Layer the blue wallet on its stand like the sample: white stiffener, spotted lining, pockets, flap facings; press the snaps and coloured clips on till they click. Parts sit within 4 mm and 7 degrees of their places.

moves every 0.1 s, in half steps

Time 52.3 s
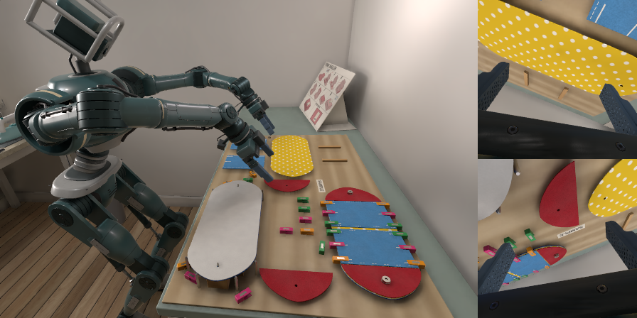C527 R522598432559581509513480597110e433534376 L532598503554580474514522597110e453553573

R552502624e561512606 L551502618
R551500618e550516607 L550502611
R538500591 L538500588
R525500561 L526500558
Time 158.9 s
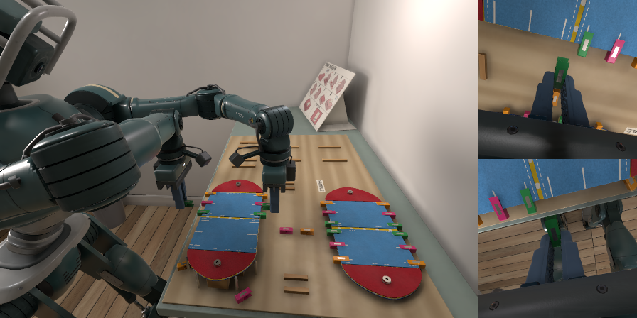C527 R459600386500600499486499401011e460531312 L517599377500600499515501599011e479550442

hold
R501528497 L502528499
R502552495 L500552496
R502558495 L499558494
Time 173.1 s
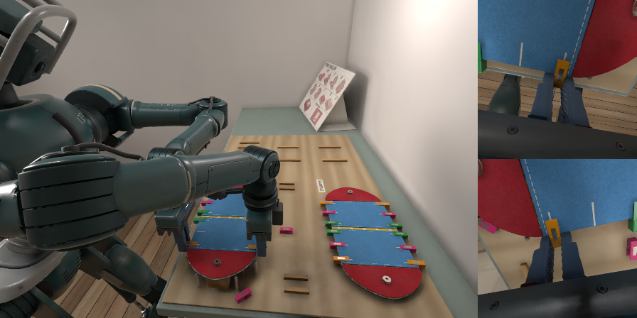C527 R507612357499600500513500599011e460535303 L463612362501600499485499401011e480557436

R462508509499496516500 L537496498498494487500
R459508511 L539496499
hold
R459510511
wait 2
R473508509501498511500 L527496500500496491500
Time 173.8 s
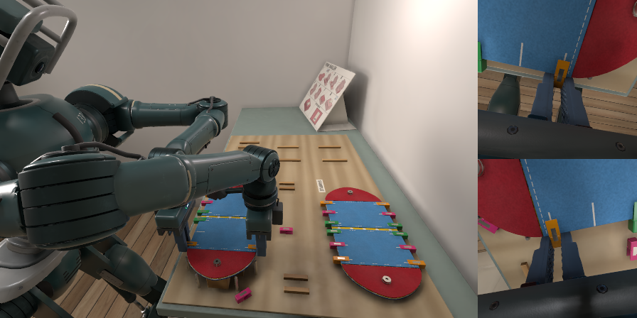C527 R507612357499600499513501599011e460535303 L463612362500600499486499401011e480557437

R486506507501500506500 L514498502500498496500
R495504504501500502500 L504500503501500497500e501492502
R504500503501500497500 L496500502500502500500
R505498502 L494500501
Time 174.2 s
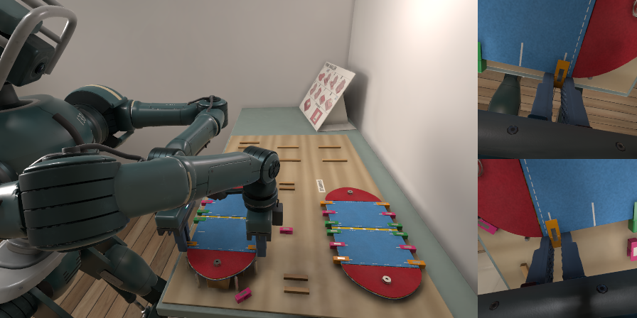C527 R507612357499600500513500599011e460536303 L463612362500600499485499401011e480556437

R507498501
hold
hold
R505500502500500496511 L495500503501500502511
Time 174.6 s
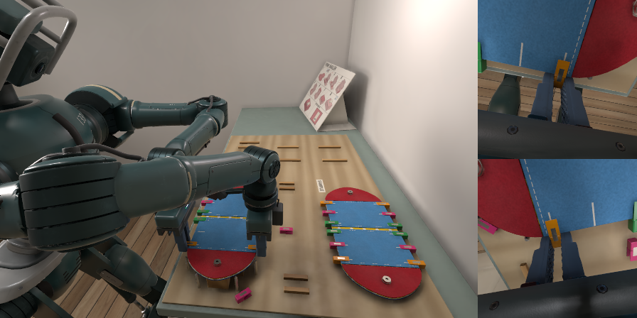C527 R507612357499600500513500599011e460536303 L463612362501600499485499401011e480556437

L496500502
R500498500500500500500 L498498501
R500494500 L500490500500500500500
R502478499 L497470499
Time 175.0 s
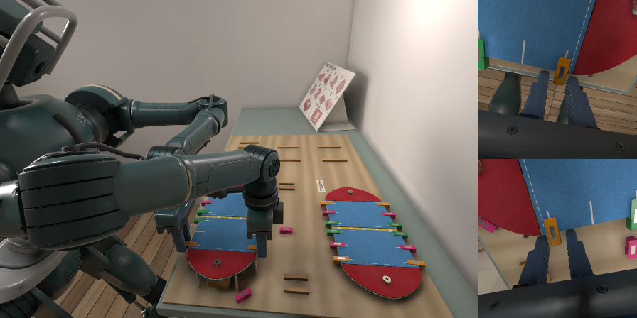C527 R507611358500600500513500599022e460535303 L463610362500600499486499401022e480556437

R502460499500498500500 L499452503
R498446492500488500500 L518446518
R497446484500472500500 L542450540
R491464469500444500500 L570470562
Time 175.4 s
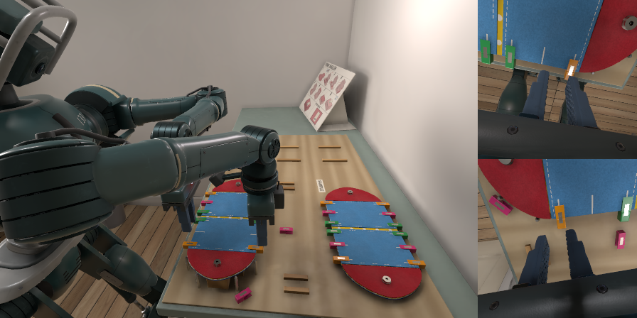C527 R507600355500600500497500600022e458531301 L469600368500600499485499401022e479550442

R486486453500420500500e486492453 L590492579
R484498445500410500500 L598500586
R483500446500406500500 L600500582
R483502446498406501500 L603500556
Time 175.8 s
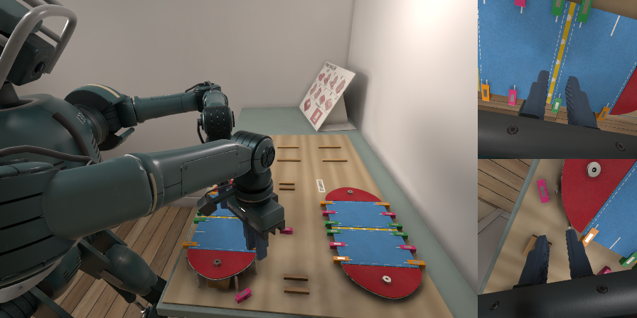C527 R504599345500600500442500582022e455530289 L488599384500600499485499401022e475551459

R483500446498404501500 L611500526499502498500
R482500444501404502500 L617500490
R482500444501404502500 L617500461
R484502448498404501500e475506459 L593500457
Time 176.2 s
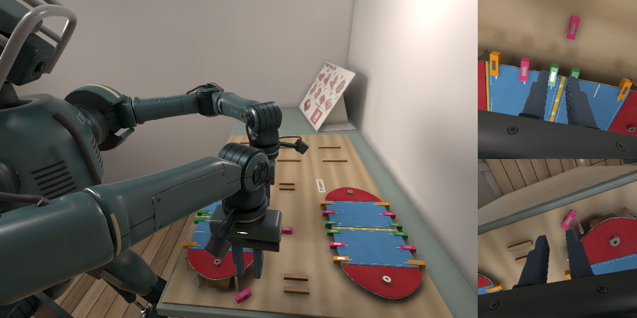C527 R500599331499600500401499514022e450533278 L515599383500600499485499401022e477551451

R485502456500406500500e479506466 L561500470
R486498476500406500500e486508476 L534500483501502497500
R488500493500404500500e495508489 L515500490
R492500506498404501500
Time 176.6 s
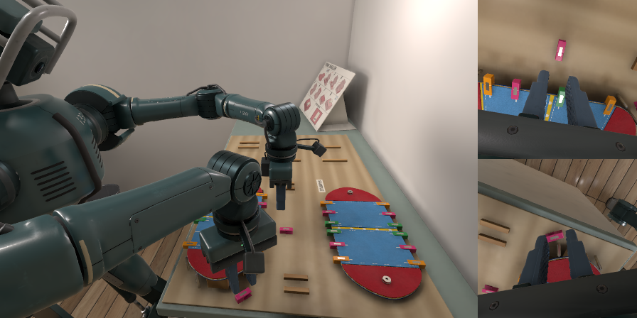C527 R497600327500600500416500446022e446534272 L522599380500600499484499401022e479550443

R492500511498406501500 L501500497
R494500514500406500500
R493500512500406500500
R493500512500404500500 L500500500
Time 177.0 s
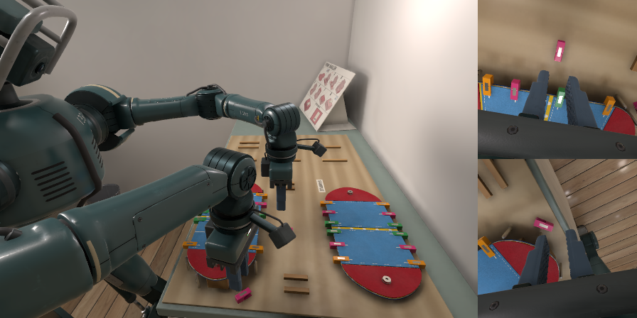C527 R495599330500600499472499404022e447537273 L522599380501600499484499401022e479550443

R492500515500404500500e505502506
R492502515500406500500e506500508
R494500514500410500500
R495500509500430500500
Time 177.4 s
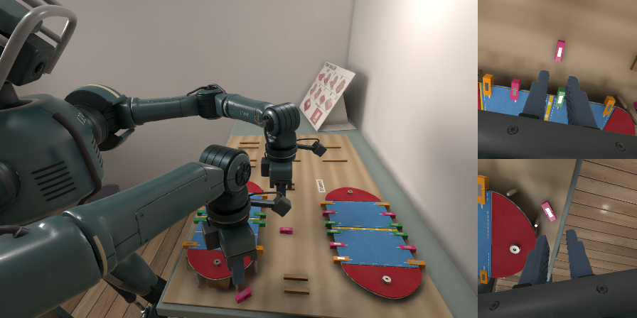C527 R494599333500600500538500408022e448538273 L522599380501600499484499401022e479550443

R496500506500452500500
R497500504498474501500
R498500501498490501500
R500500500500498500500
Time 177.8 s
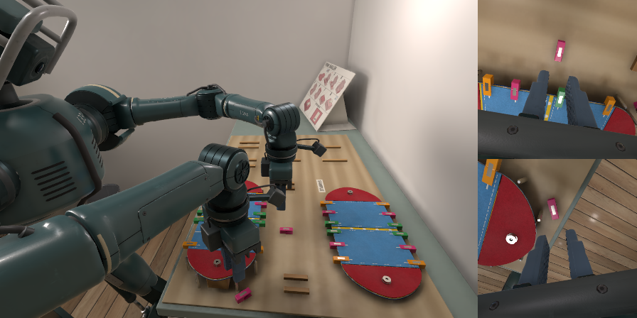C527 R493600333500600499554499416022e448538274 L522599380501600499484499401022e479550443

hold
hold
R498530501500498500503 L500530500500496500503
R497562504 L500562500500494500500
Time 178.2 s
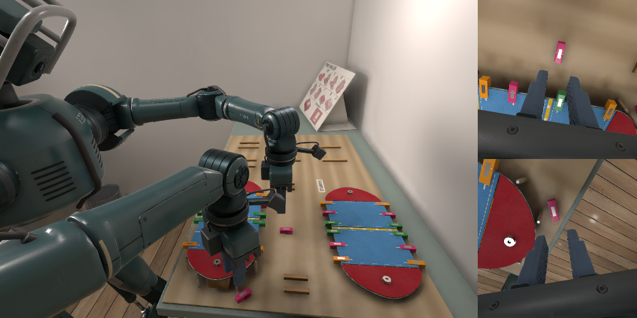C527 R493604333500600499555499416025e448539274 L522604380501600499486499401025e479551443

R499578503 L500580500501496502500
R499572503 L500574500500496500500
R498558501 L499560498
R500542500 L500542500
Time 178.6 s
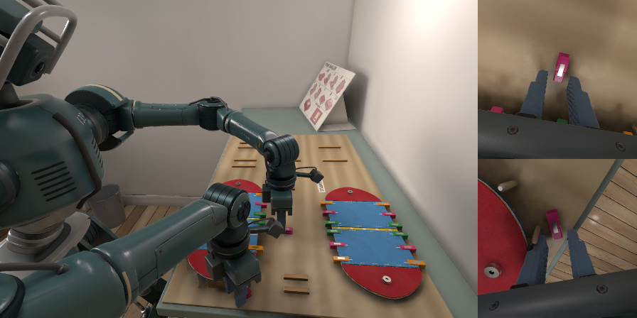C527 R493618334500600499554499416025e450547275 L522618380500600499488499401025e479559442

R502526499 L500526500
R500516500 L499516498
R500508500
hold
hold
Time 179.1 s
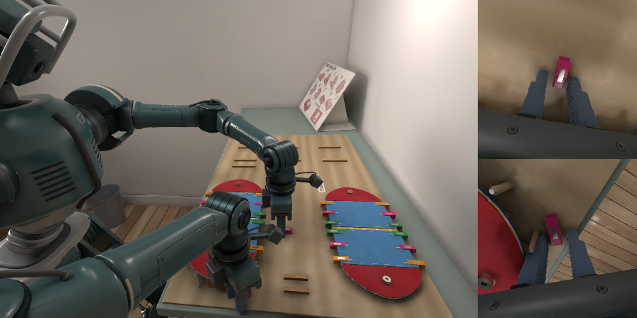C527 R493620334500600499554500416025e450549275 L522621380501600499488499401024e479560442

R500504500500498500475 L500504500500500500475
hold
R501504497500500500500
hold
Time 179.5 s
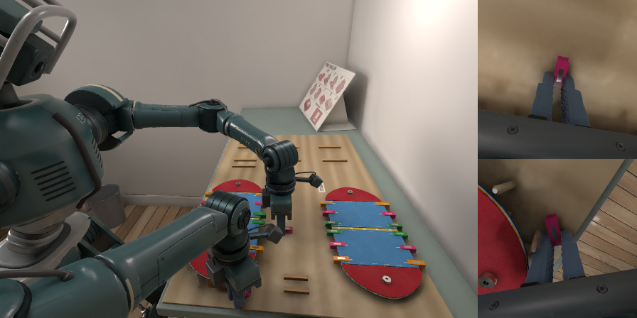C527 R493621334500600500555500417011e450549275 L522621380501600499488499401011e479560442

hold
hold
R501504497
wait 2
R502484499e501486502 L500484500
R500460500e497472499 L498460501
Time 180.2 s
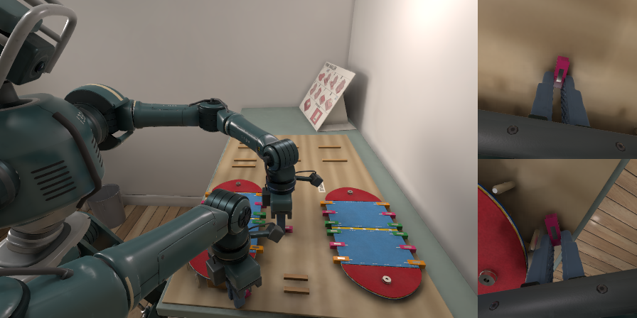C527 R493620334500600500555500416011e450548275 L522620380501600499488499401011e479560442

R499432503500504500500 L494432501
R501422502500514500500 L479420499
R507438496500542500500 L444436494
R511464495500570500500 L406464490
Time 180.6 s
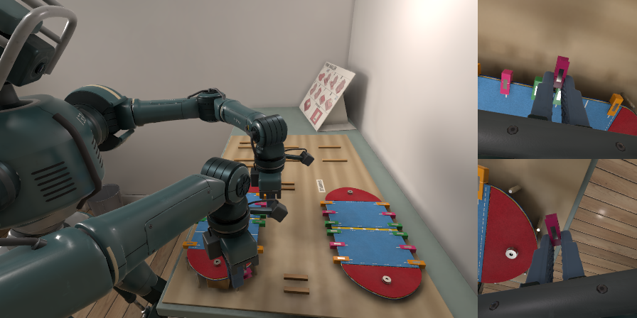C527 R494605334500600500535500406011e449541274 L513604379501600499488499401011e479553446

R513482496500586500500 L384482490501502502500
R515488495500594500500e500484504 L372488489e493490528
R514490493500596500500e501484506 L367490487
R514492493500598500500e500486504 L367492487501502502500
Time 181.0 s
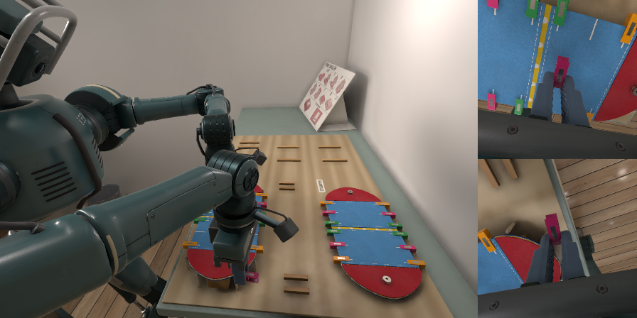C527 R497602333500600500466499406011e449538275 L485601377501600499487499401011e477551452

R515492495502598499500 L367492487
R515492495502598499500 L372492489
R515492495500598500500 L400494491
R517492498500600500500 L432496493
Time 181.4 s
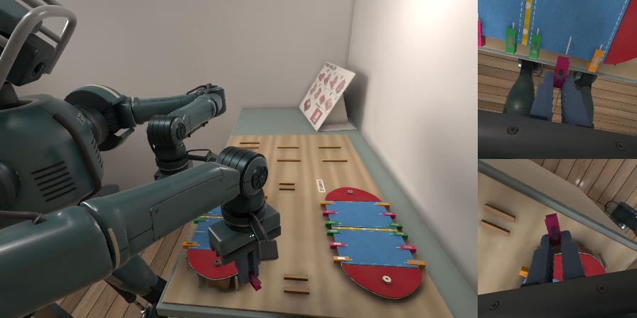C527 R500600331500600500411500454011e449536276 L461600375501600500486500401011e478550449

R519494515500598500500e512486525 L464498495499502503500
R520496537500598500500e519484540 L483498497
R524498553500598500500e525488552
R524500559500598500500
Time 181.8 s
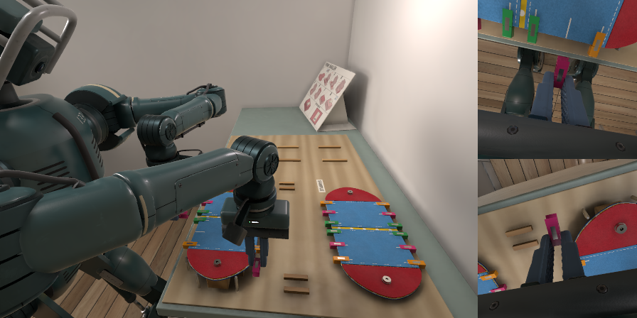C527 R505599340499600500403499526011e453533284 L458599374500600499485499401011e478550447

R524500564500598500500
R524500564501598497500
R524500564501600497500
R526500563500600500500
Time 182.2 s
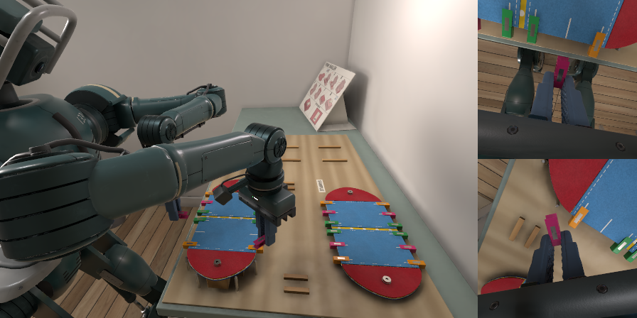C527 R510599354500600500446500584011e458533298 L458599374500600499485499401011e478550447

R526500563500598500500
R524500562500594500500
R517500548502572499500
R510502531502548499500
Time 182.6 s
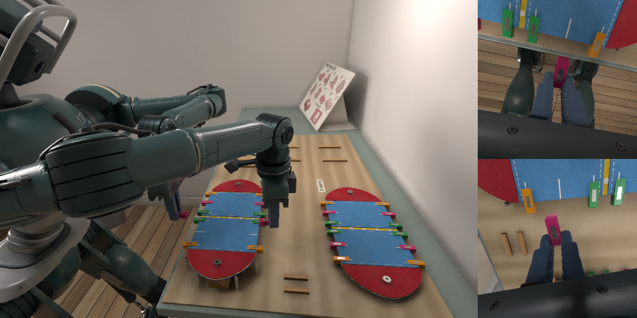C527 R515599366500600500504500600011e461534313 L458599374500600499485499401011e478550447

R507500514500528500500
R504500507500512500500
R502500504500504500500
hold
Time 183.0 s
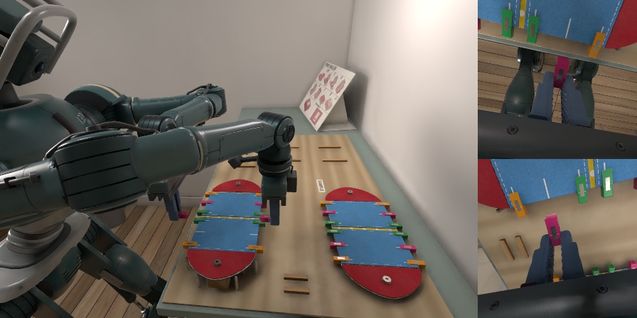C527 R515599367500600500514500599011e461535316 L458599374500600499485499401011e478550447

hold
hold
R500526500e502506504 L500528500
R502552499 L502554499
R500560500 L503558501
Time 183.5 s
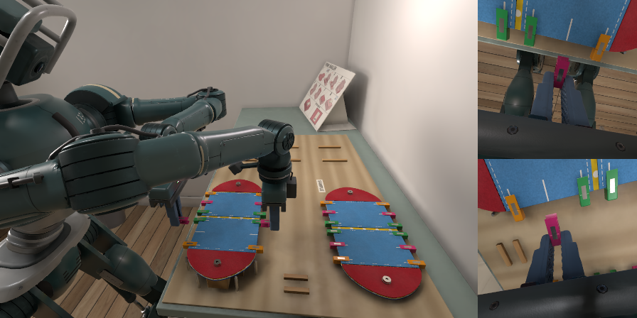C527 R515605367499600500514500599011e462537317 L458605374500600499485499401011e478554447

R497548499 L504548500
R489528501 L510530497
R483512502 L516512497
R485502501 L517502498
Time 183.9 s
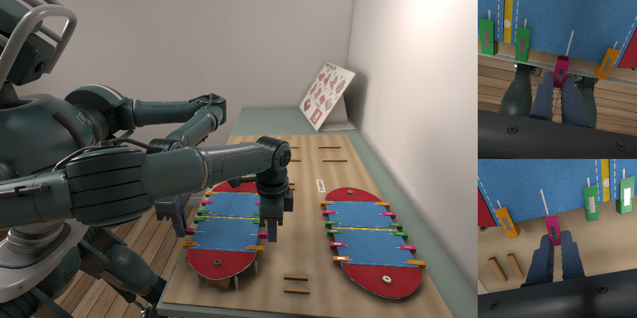C527 R513612367499600500514500599011e462539315 L460612374500600499485499401011e478557448

R489500501 L513500498
R494500501 L506498499
hold
hold
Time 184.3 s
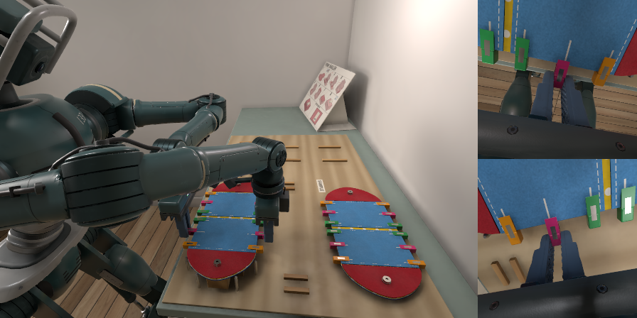C527 R512612368500600500514500599011e462539314 L462612373500600499485499401011e478557448

L500500500
R498500501 L502500499
R492500502 L508500498
R486500503 L515500499
R479500503499500503500 L521500498501498497500
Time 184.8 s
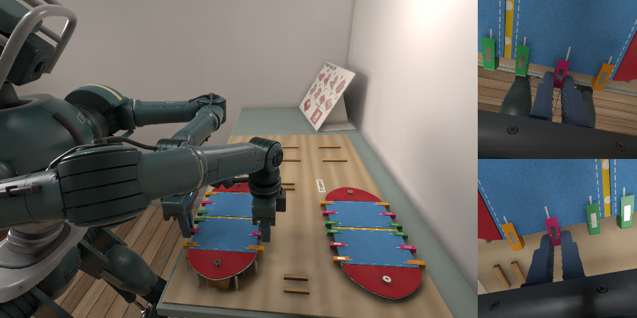C527 R510612368499600500514500599011e462538314 L464612373500600499485499401011e478557448

R474502506499500507500 L523498498499498494500
R470502508500498509500 L525498497498498492500
R463504511500496513500 L534496497499496489500
R459508511499496516500 L537494498498494487500
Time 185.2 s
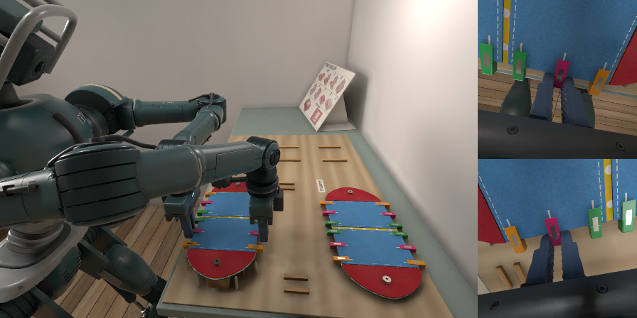C527 R509612368500600499513501599011e462537313 L465612373501600500485500401011e478557447

R455510513500498518500 L538494497
hold
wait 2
R471506510501496511500 L526496498497498490500
R486504507503498505500 L513498500499498494500
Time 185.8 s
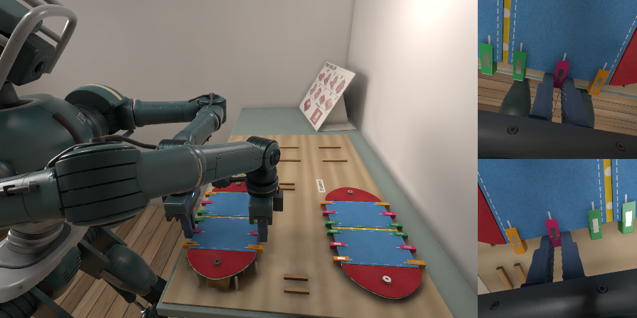C527 R509612368499600499514501599011e462537313 L465612373501600499486499401011e478557448

R495504504503500501500 L505500502499500498500
R505502502501502497500 L496500502501502502500
R507500501 L495500503
hold
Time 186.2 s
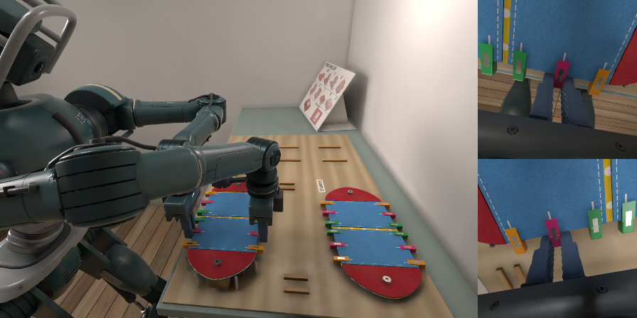C527 R509612368499600500514501599011e462538313 L465612373501600499485500401011e478557448

hold
R505500502500500496511 L495502503499500503511
L496500502
R500498500500500500500 L500498500500500500500
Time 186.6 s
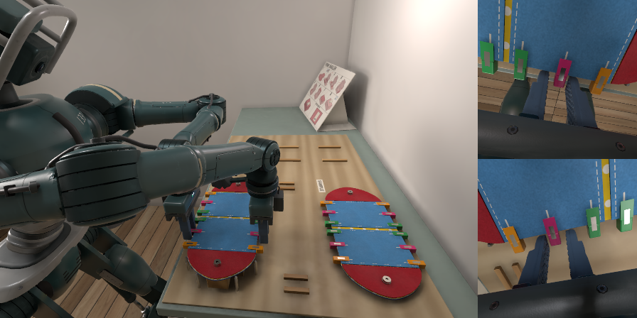C527 R509612368500600500514500599022e462537313 L465612373500600499485499401022e478558448

R498492501 L502492499
R502472499 L498472501
R504448500 L495446503
R506416499 L494416501
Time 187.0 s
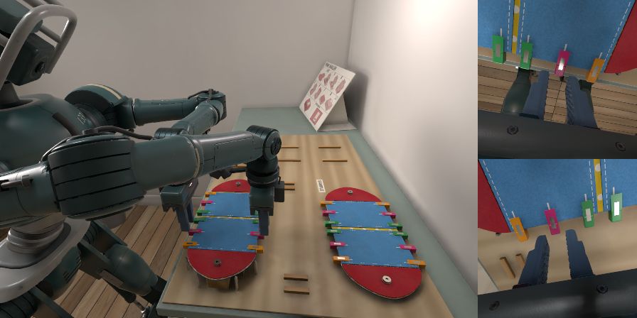C527 R510606368500600500514500599022e461535313 L464606373500600499485499401022e478554448

R505396497 L494396501
R504410498 L496410500
R502440499 L496438500
R503470501 L498468501
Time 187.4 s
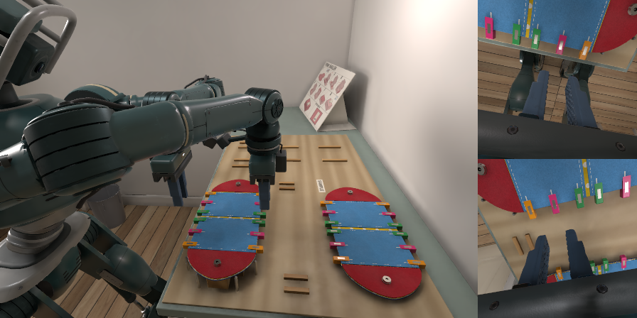C527 R510587368500600500514500599022e459527313 L463587373500600499485499401022e478545447

R503486501 L500486500
R500496500
hold
hold
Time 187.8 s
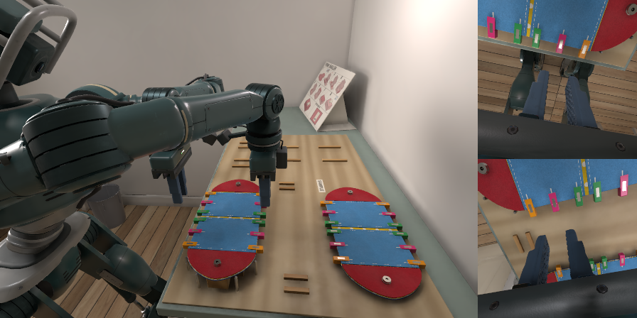C527 R510586368500600500514500599022e459526314 L463586373500600499485499401022e478544447

hold
R500500500
hold
hold
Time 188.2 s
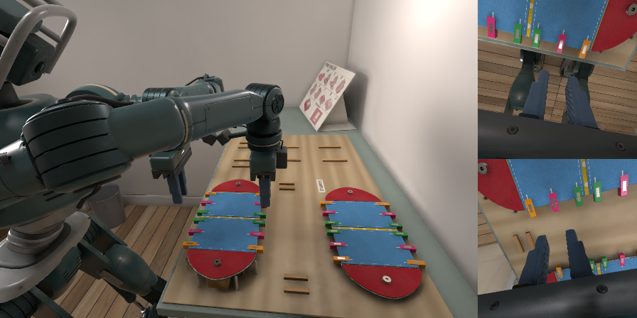C527 R510586368500600500514500599022e459526314 L463586373500600499485499401022e478544447

hold
hold
hold
hold
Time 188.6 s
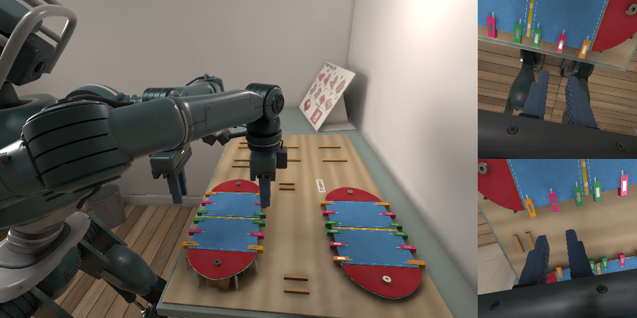C527 R510586368500600500514500599022e459526314 L463586373500600499485499401022e478544447

done
